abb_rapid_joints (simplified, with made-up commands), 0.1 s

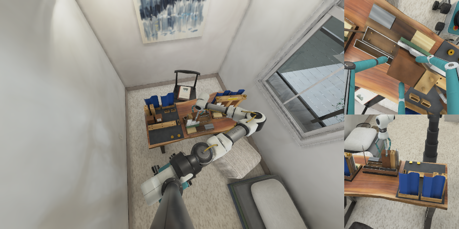R joints 84 95 -107 122 77 -71 -42, 356 -519 967, 0 0 -100, 31 95 0, 78, tips 0 -45 200, 39 23 200, -40 23 200. Torso joints 506. Base. Camera 28 -44 2011, 39 -22 -89, -50 -86 0
MoveAbsJ [84.0,94.9,-107.1,122.2,77.0,-70.5,-42.1], v10, fine, tool0;
g_MoveTo 77.7;
Set_thumb [0.0,-45.0,199.6];
Set_index [39.1,22.5,199.8];
Set_middle [-39.6,22.7,199.7];
Set_torso [506.3];
Set_base [0.0,0.0,0.0];

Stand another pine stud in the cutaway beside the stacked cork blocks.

MoveAbsJ [85.2,95.7,-104.9,123.6,78.6,-73.6,-42.1], v100, fine, tool0;
g_MoveTo 77.4;
Set_thumb [0.0,-45.0,199.7];
Set_index [38.9,22.5,199.9];
Set_middle [-39.5,22.5,199.8];
Set_base [0.1,0.1,0.0];
